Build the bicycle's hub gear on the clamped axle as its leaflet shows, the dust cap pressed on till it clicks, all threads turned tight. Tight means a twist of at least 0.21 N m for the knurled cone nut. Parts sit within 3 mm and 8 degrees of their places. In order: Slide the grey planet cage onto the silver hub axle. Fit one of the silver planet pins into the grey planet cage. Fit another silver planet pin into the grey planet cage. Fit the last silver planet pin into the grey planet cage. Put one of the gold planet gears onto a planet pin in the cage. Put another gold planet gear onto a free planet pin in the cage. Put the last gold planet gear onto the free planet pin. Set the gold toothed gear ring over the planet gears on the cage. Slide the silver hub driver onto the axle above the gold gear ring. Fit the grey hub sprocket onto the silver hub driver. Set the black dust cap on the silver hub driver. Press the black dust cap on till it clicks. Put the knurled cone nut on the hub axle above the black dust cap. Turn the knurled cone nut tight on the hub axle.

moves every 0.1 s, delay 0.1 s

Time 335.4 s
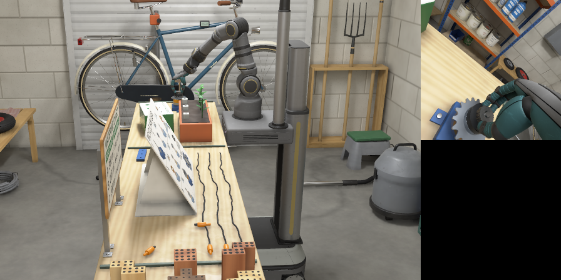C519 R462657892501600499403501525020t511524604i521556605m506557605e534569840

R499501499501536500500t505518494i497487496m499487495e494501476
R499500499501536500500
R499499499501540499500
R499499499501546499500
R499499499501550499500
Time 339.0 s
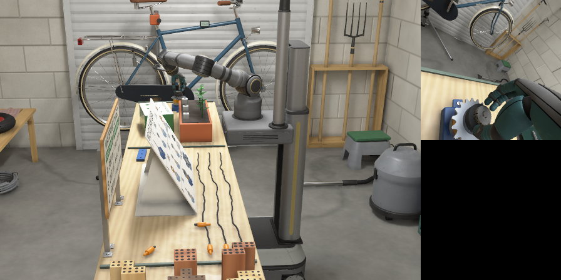C519 R462656891499600500558501581034t513516604i521563605m506563605e496605806

R501500500501431500500
R501500501501430500500
R500500501501431500500
R500501501501437500500e561444574
R499501501501449501500
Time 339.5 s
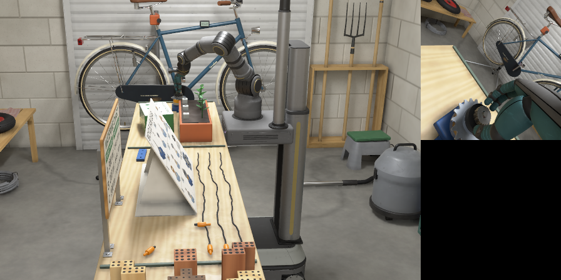C519 R462655891500600499462501593034t513516604i521563605m506563605e520579812

R500501501500460501500
R500500501500467500500
R500499501500468500500
R499497502500465500500
R499498501500461501500
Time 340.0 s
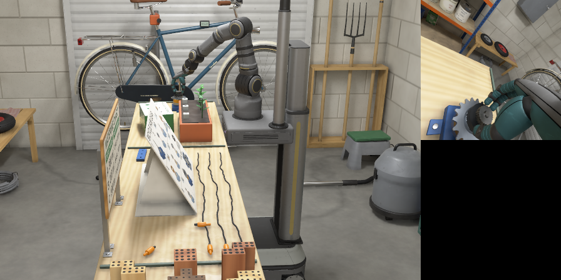C519 R463656891501600500414501552034t513516604i521563605m506563605e538568838

R498498501500458501500e477505507
R498499501500451501500
R498499502500442501500
R498500501500434501500
R499501501499430501500
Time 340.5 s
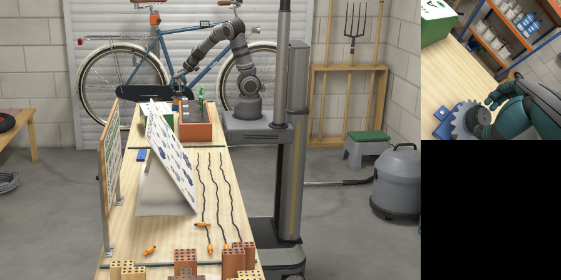C519 R462655892501600500401501488034t513516604i521563605m506563605e527571842

R500502500499429500500
R501503500499429500500
R501503500499437500500
R500504500499449500500
R500503500499467500500
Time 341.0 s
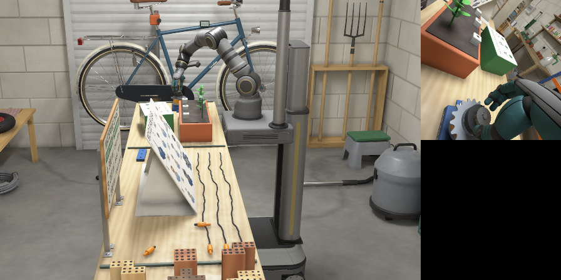C519 R462656892500600500460500408034t513516604i521563605m506563605e508584854

R500502500500483500500
hold
hold
hold
Rt500503500i499497500m500496500
Rt500505500i499496500m500495500
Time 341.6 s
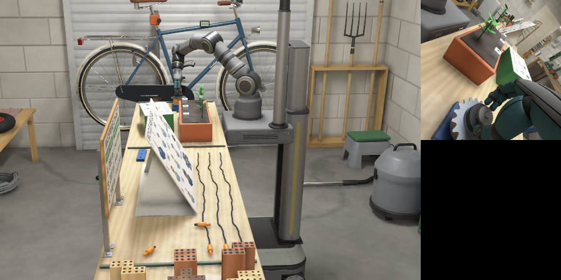C519 R462657892500600500488500401034t513516604i521563605m506563605e505588857

Rm500495500
Rt500504500i500496500m500495500
Rt500501500i500496500m500495500
Rt500499500m500499500
Rt500501500i500501500m500499499
Rt501515496i499496499m499493497
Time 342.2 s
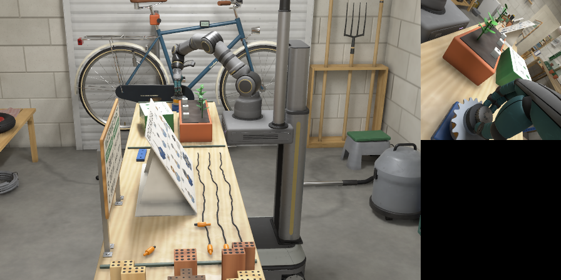C519 R462657892500600500488500401025t513519605i520557605m506557606e505588857

Rt502526491i499490497m499488495
Rt503531487i498485495m499485493
R500500499500501500500
R499500499500506500500i498485495m499484493
R499500500500513500500
R499500500500522500500e506492492
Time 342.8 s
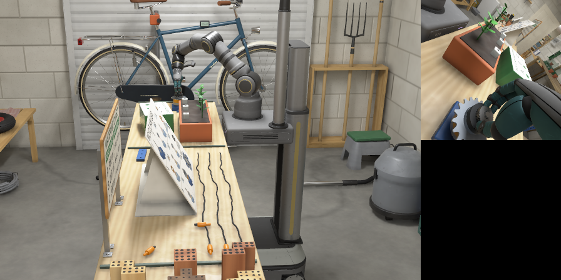C519 R462657892500600500486500401020t513523604i520556605m505555605e505588857

R499500500500531500500
R500500499500539500500t502522492i499490497m501488496
R500499500500544500500m501489496
R500500500500547500500t502521493
R500500499500548500500t502521493
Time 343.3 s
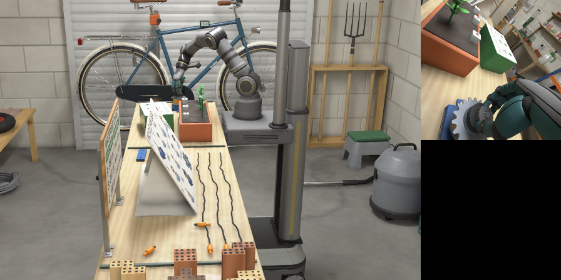C519 R462657892500600500443500418021t513523604i520556605m505555605e510582852

R500500499500548500500
R500500499499548500500
R500500499499548500500t503525491i498489497m499488495e533482480
R500500499500548500500t504528489i497488496m499486494
R500500499500548500500t504530487i497487496m499485493
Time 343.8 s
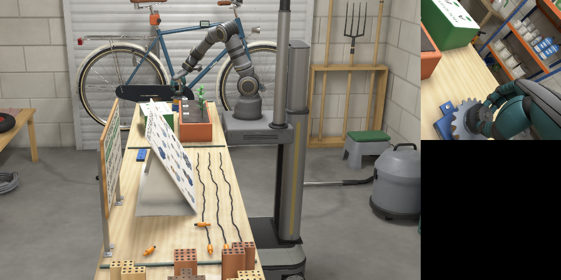C519 R462657892500600500403500476021t512523604i521556605m506555605e524573844

R501500499500547499500
R501500499500543499500m499484493
R500500500501539499500t505529488i498485495e515496491
R499501500501536500500
R499501500501535500500
